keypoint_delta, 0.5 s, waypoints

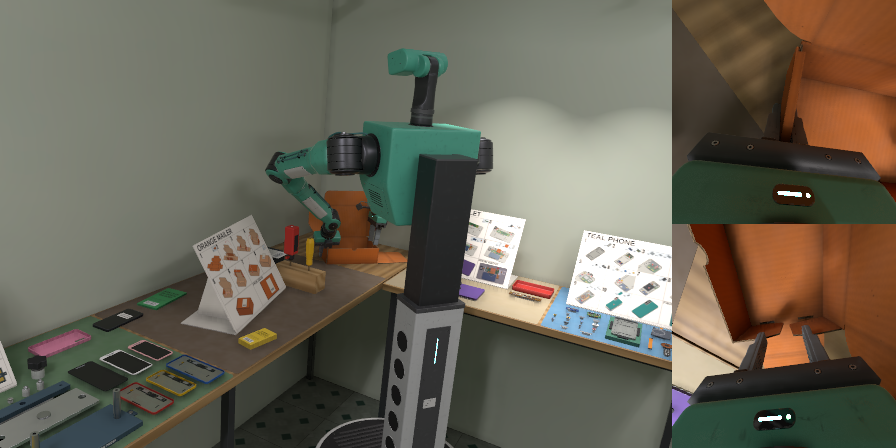R 218 716 2380, -9 100 -3, -28 0 96, 52. L -1 779 2339, -12 87 47, 96 -1 27, 11. Base. Camera 801, 2 26 96, 100 -7 0

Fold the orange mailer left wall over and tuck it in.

R499499500502500496500500505 L498488500512498507483498499 B500500500
